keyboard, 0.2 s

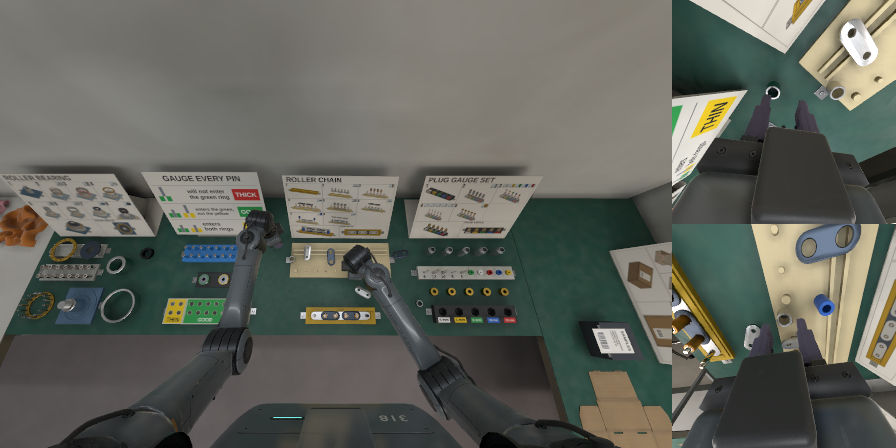R 65 880 148, 0 100 0, 0 0 100, 36. L -241 875 269, 1 100 0, 48 -1 -88, 37. Base. Head 0 69. Camera 950, 0 93 36, 100 0 0

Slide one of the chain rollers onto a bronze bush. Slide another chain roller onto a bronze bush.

L> a7 f6 w9 q1
